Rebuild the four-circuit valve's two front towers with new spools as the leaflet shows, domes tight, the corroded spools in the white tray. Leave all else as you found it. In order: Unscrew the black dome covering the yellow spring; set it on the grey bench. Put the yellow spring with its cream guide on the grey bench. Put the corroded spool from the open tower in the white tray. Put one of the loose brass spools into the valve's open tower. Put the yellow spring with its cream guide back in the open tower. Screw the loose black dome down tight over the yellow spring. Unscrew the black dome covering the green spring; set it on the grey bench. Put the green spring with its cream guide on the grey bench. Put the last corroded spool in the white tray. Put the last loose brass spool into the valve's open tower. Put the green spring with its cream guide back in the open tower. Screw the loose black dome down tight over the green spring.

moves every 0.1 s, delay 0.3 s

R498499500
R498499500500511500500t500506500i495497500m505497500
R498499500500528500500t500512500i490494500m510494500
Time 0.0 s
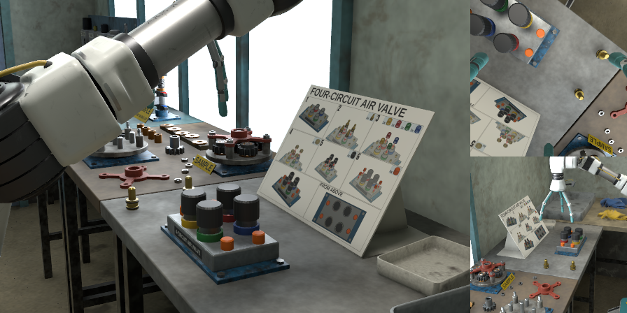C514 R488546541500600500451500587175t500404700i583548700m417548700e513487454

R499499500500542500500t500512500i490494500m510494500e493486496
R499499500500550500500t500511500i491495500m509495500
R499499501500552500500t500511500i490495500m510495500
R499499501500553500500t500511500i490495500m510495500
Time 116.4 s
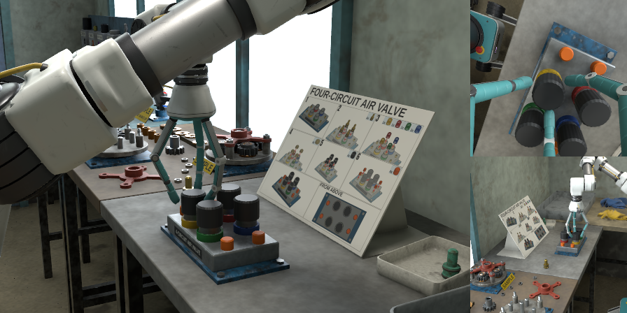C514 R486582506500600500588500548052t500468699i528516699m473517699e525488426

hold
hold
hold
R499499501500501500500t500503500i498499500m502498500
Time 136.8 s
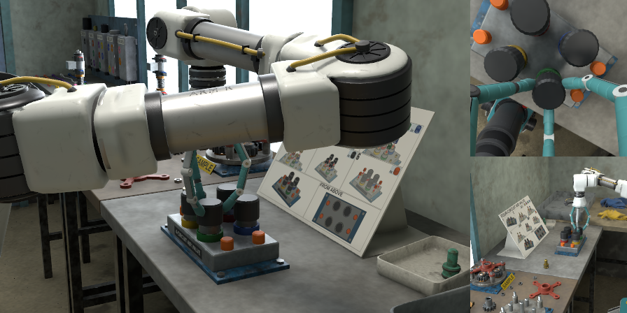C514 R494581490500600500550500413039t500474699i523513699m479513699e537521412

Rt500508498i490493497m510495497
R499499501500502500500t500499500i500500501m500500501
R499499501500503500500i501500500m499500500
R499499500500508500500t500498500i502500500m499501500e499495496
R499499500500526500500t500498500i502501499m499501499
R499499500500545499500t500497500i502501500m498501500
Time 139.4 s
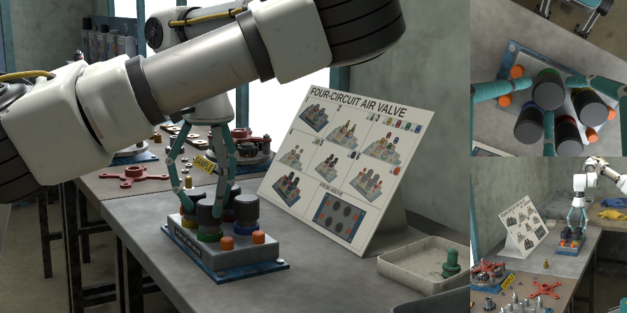C514 R494581491500600500482500598052t500468699i528517699m472517699e531496408

R499499500500568500500e490480497
R499499500501568500500
R499499500501568500500
R498498500500567500500e489481498
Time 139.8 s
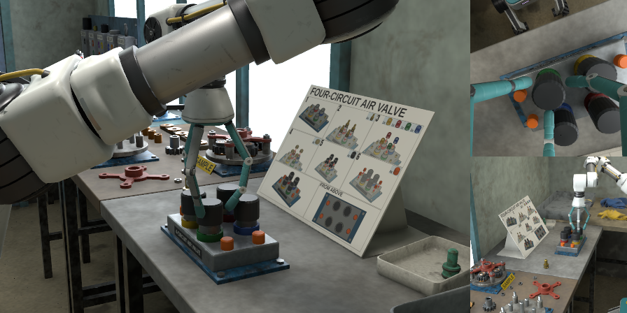C514 R494581490500600499557500582052t500468699i528517699m472517699e528490408

R498499501500567500500
R499499501500568499500
R499499501500568499500e486479501
R499499500500564500500
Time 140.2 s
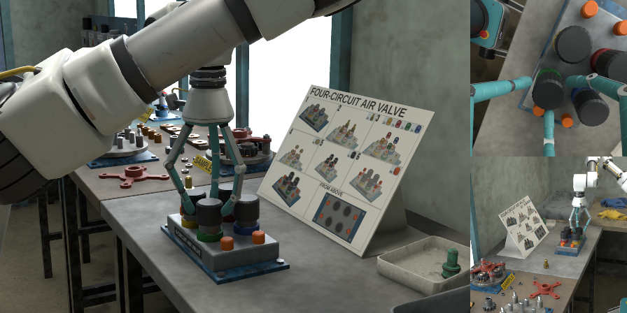C514 R494581490500600500598500518052t500468699i528517699m472517699e524483408

R499498500500546500500
R499499500500525500500
R499499500
hold
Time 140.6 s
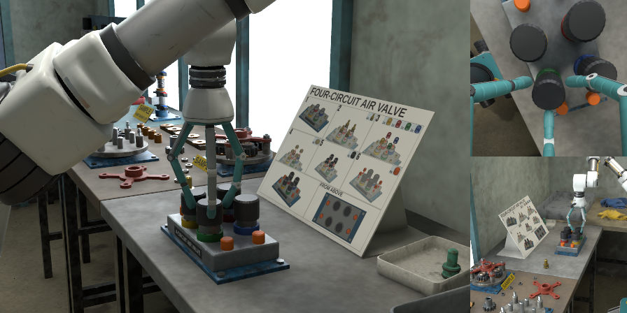C514 R494581491500600500583500445052t500468699i528517699m472517699e519476409

hold
hold
R498499501500499500500t500504500i497498500m503498500
R498499501500498500500
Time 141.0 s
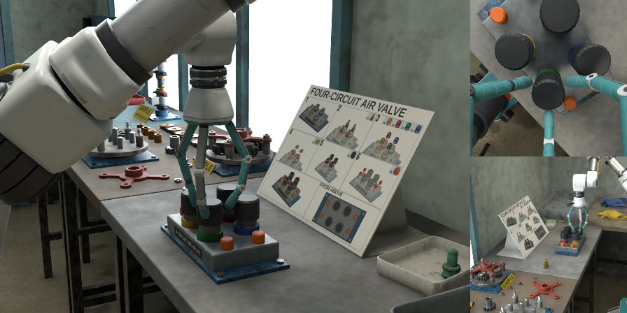C514 R494581490500600500575500434052t500468699i528517699m472517699e519476409

R499499500500496500500i497498500m503498500
R499499500500492499500t500504501i497498501m503498501
R499499500500474500500t500501500i499499500m501499500e506508497
R498499500500455500500t500506499i493496498m508495498
R499499500500441500500t500512496i485491495m515491495
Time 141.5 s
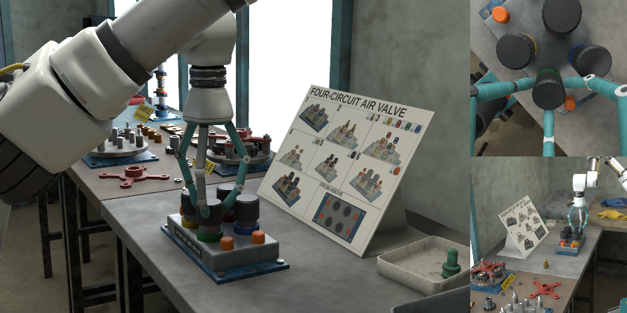C514 R494581491500600500577500436045t500471699i525515699m475515699e519476409

R499499500500435500500t500515495i480488493m521490493
R499499501500433500500t500514496e514522497
R499499501500432500500m520492494
R499498501500432500500
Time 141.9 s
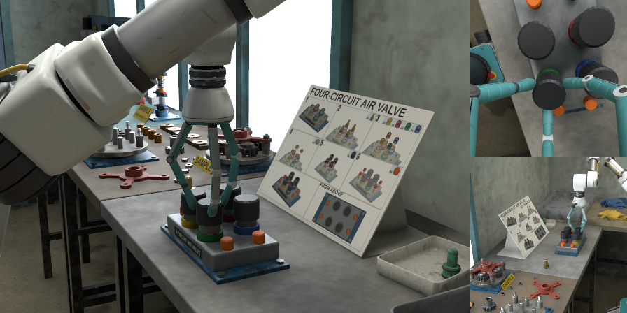C514 R494581490500600500600500491039t500474698i523514699m477512699e523482408

R499498501500432500500m521492494
R499498501500432500500i482488494e511521497
R499498501500432500500
R499498501500432500500
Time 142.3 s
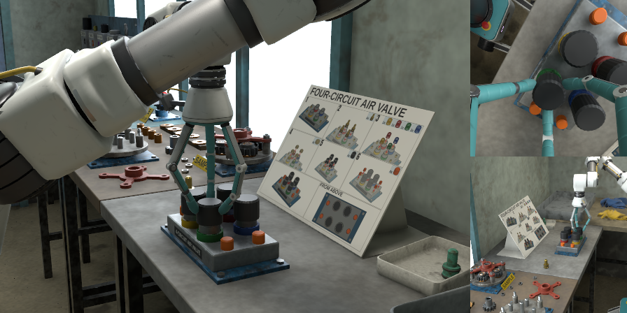C514 R494581490500600500577500564039t500475698i523514699m477512699e527489408

R498499501500432500500e509520499
R498498501500432500500
R498498501500432499500i481489494m521493494e507516500
R498499501500432499500
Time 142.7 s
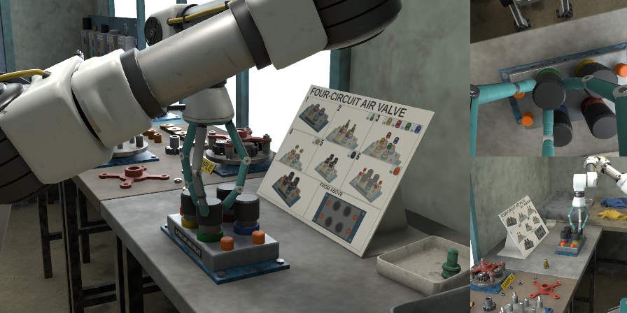C514 R494581490500600500509500600039t500475698i523513699m477512699e530496408

R498499501500432500500
R498498501499432500500e506517501
R498498500499432500500
R498498500500432499500
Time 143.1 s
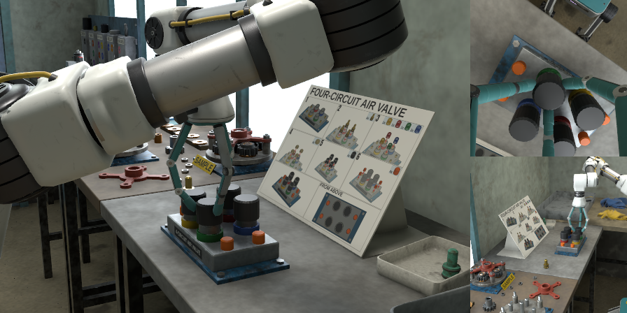C514 R494581490500600500435500576039t500474698i523513699m477513699e533501408

R498499500500432500500e505517499
R498499500500432500500
R498498500499432500500
R498498500500432500500e504517500
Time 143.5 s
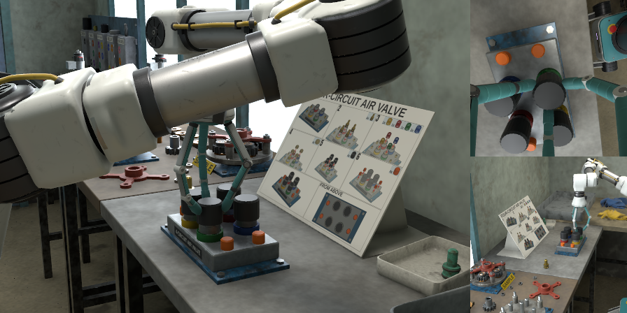C514 R494581491500600500400500508039t500475698i523513699m477513699e534507409

R498498500500432500500
R498498500500432499500
R498499500500432499500e503515501
R499498500500432500500
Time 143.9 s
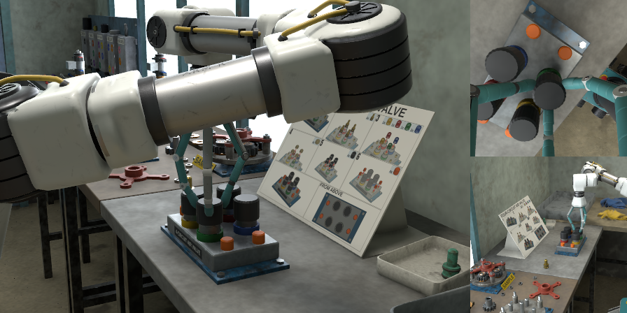C514 R494581491500600500424500435039t500475698i523513699m478513699e536512410

R499498500500432500500
R499498500500432500500e503515499
R499498500500436500500i480489494m521493494
R499497500500454500500
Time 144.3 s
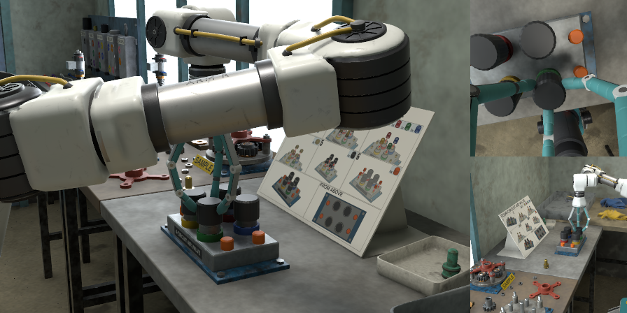C514 R494581491500600500493500400039t500475698i523513699m478513699e537517411

R499497500500475500500
R499497500t500512497i478490493
hold
hold
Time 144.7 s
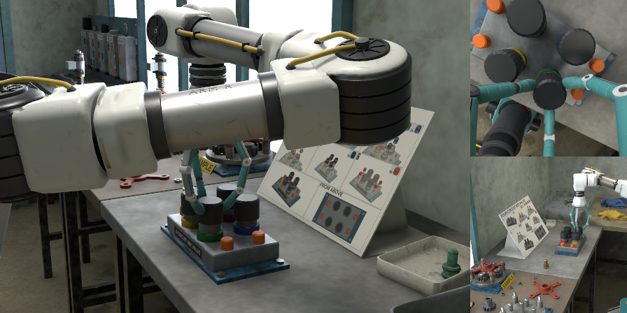C514 R494580490500600500549500413039t500475698i524513699m478514699e537521412

hold
R498487501
R499476500
R502470499500503499500i478491493m520491493
R508473497500507499500
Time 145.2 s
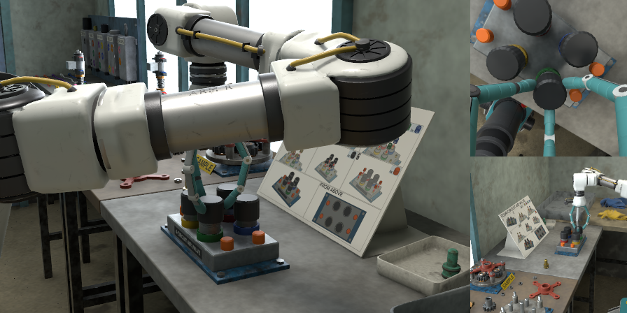C514 R494579490500600500551500414039t500475698i524513699m478514699e537520412

R521480493500512500500e498490479
R533487488500516500500
R543492484500519500500
R548496482500521500500
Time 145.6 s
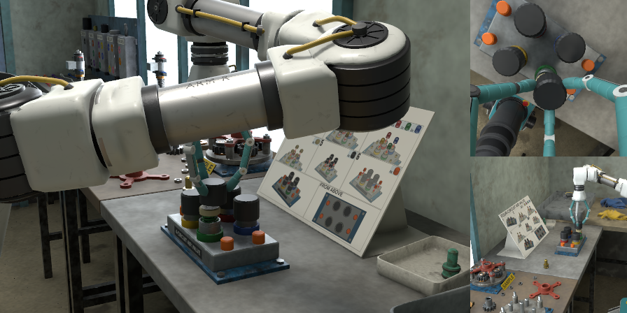C514 R497570490500600500545500411039t500475698i524514699m478514699e536515409

R551498481499522500500
R551499481499523499500
R551499481500522499500
R549499482500522499500e496505472
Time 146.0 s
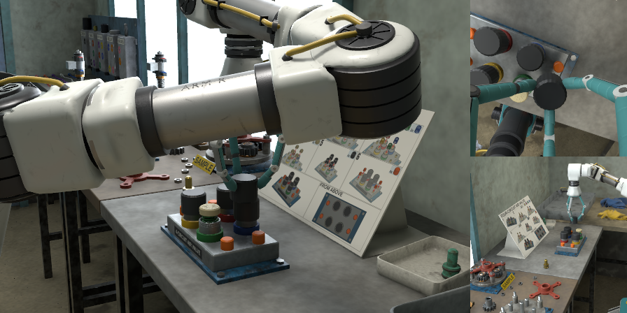C514 R512569484500600500523500403039t500476698i524514699m478514699e536516398

R544504484500520499500i477491493e496505475
R538511486500519499500
R527524490500518499500
R518537493500519499500
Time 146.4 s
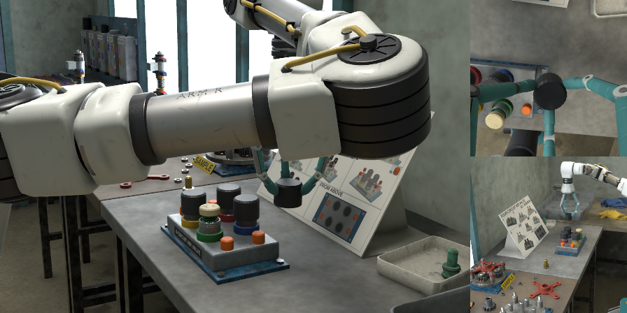C514 R529569477500600500498500400039t500476698i524514699m478514699e535518389

R510547497499518499500
R504552499500515499500
R500548500500509500500
R498541500e500519495
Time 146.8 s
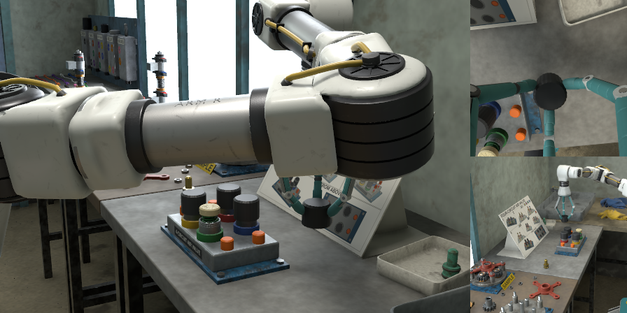C514 R538580475500600500476500403039t500476698i523514699m478514699e534524385

R498530500t500510498e499512495
R498521500500501499500
hold
R499504500
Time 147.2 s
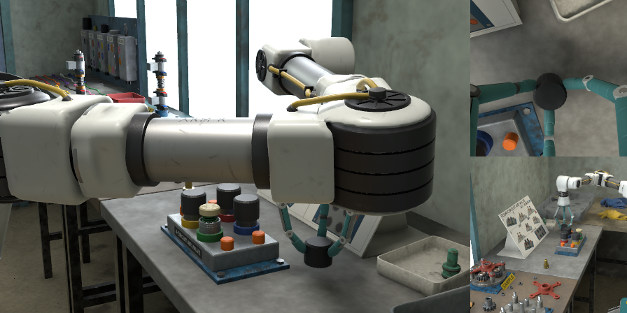C514 R538595474500600500468500405039t500476698i523514699m478514699e535530383

hold
hold
Ri476491492
hold
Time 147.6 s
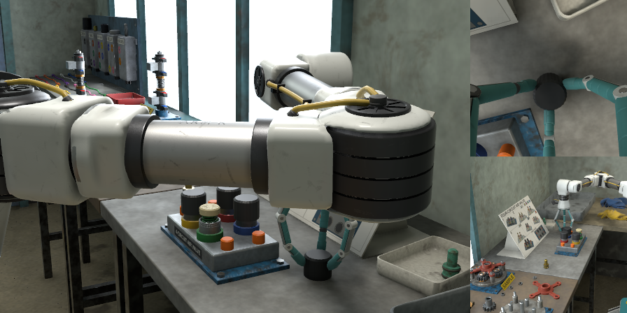C514 R538598474501600500468500405039t500475698i523514699m478514699e535531383

Rt500505499i488495497m511496497
Rt500499500i501500500m501500500
Rm500501500
Rt500498500i501501500m499501500
Rt500498500i501501500m499501500
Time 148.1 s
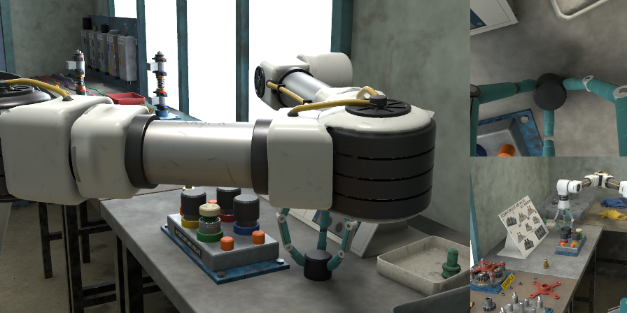C514 R538598474501600500468500405040t500475699i523515699m477514699e535531383

Rt500497500i502501500m498501500
Rt500495500i504502500m496502500
Rt500495500i503501500
Rm497501500
Rt500498501
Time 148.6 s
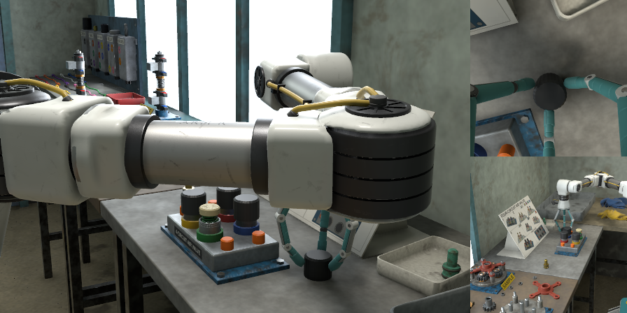C514 R538598474501600500468500405048t500470699i527516699m474516699e535531383

R498490501
R498474501
R498457501
R497445501
R492445503
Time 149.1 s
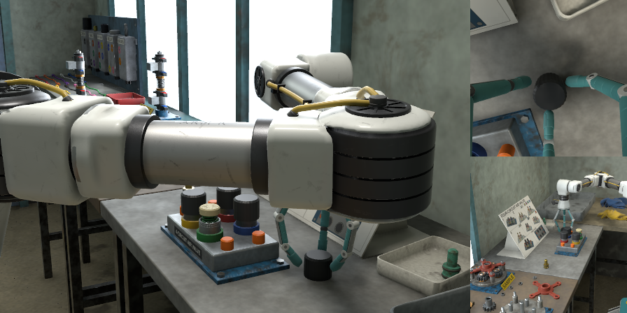C514 R538597474500600500468500405054t500466700i529517699m471517699e535530383

R485452505e500478508
R475465509e500479509
R464478513
R454488516
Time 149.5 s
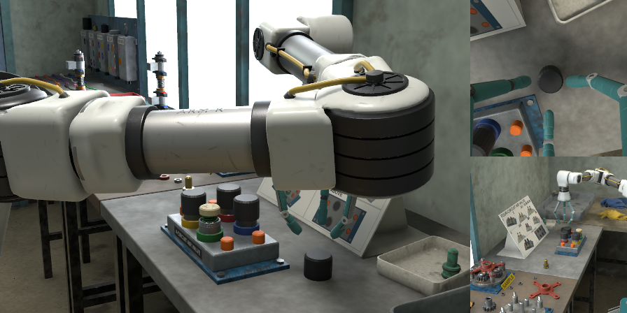C514 R537580475501600500467500405054t500466700i529517699m471517699e535523385

R445495520
R440498522
R437499523
R438500521e502490534
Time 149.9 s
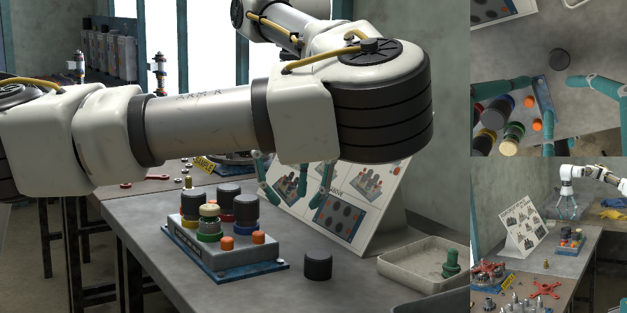C514 R525573479501600500467500405054t500466700i529517699m471517699e535517392

R442502520e501491534
R453507516e500494529
R467513512
R480519507
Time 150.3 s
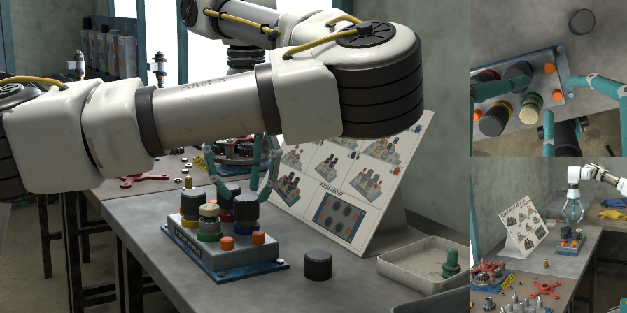C514 R505573487501600500468500405054t500466700i529517699m471517699e536514405

R490524503
R495524501
R498521500
R499515500
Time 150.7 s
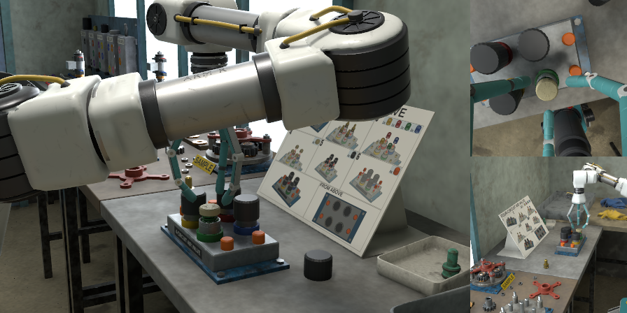C514 R494578491501600500467500405054t500466700i529517699m471517699e536515411

hold
hold
hold
hold
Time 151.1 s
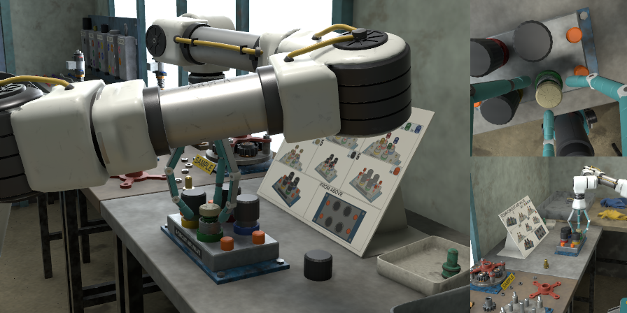C514 R494585490500600500468500405054t500466700i529517699m471517699e537519411

Rt500506500i496497501m504497501
Rt500512500i491495501m509495501
Rt500512500i490494500m510494500
Rt500506500i495497500m506497500
Rt500505499i493496498m506496498
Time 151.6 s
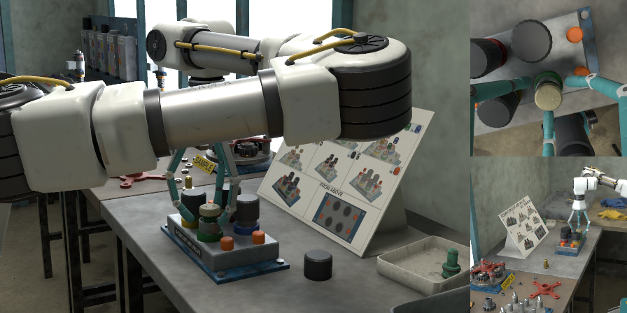C514 R494585490501600500468500405044t500472700i525514700m475514700e537519411

Rt500507498i491495497m508495497
R499497500
R499492501t500507498i492495498m508495498
R499484501t500507498i490494497m510495497
